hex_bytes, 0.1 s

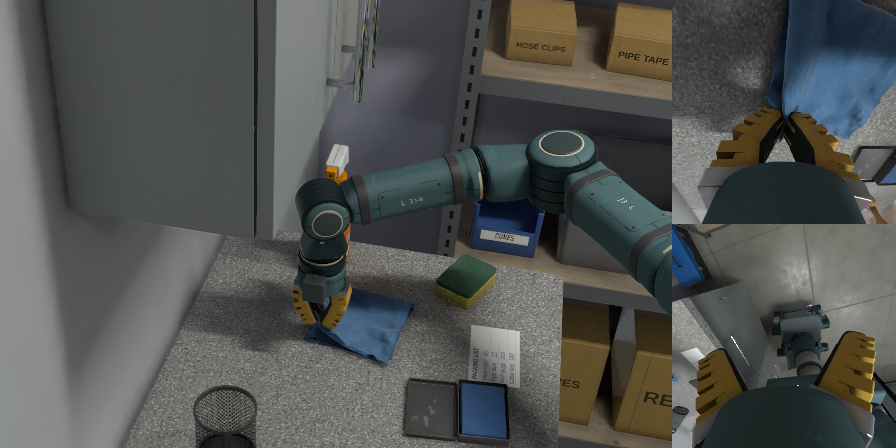R 714 810 1202, 0 100 0, 95 0 -31, 87. L 27 1014 1163, 3 100 -1, 97 -3 -23, 1. Camera 1058, 3 59 81, 100 -5 0

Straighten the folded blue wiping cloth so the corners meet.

80080080080080080000A8057FE7FD800800800FD5
